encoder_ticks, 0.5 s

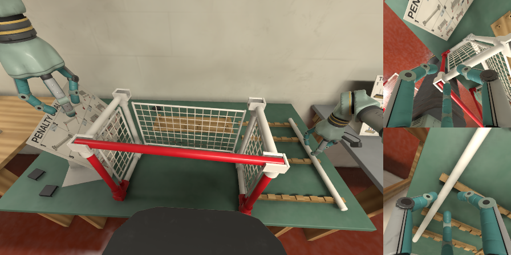R joints 75 50 -77 51 -130 102 58, 569 -509 71, 0 0 -100, 0 100 0, 45, tips 0 -30 147, 26 15 147, -26 16 146. L joints 131 59 -103 107 -112 133 -8, 404 329 385, 0 0 -100, 99 -16 0, 44, tips 0 30 147, 26 -15 147, -26 -15 147. Torso joints 307. Base. Head 3 44. Camera 107 4 616, 72 4 -70, 5 -100 0
2896,2618,1172,2626,570,3206,2710,45,0,-30,147,26,15,147,-26,16,146,3536,2717,879,3265,772,3559,1952,44,0,30,147,26,-15,147,-26,-15,147,307,0,0,2048,2082,2549

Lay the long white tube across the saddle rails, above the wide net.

2850,2593,1187,2576,584,3151,2709,45,0,-30,147,26,15,147,-26,15,146,3536,2716,879,3265,772,3559,1952,44,0,31,147,26,-16,146,-26,-15,147,307,0,0,2048,2082,2548
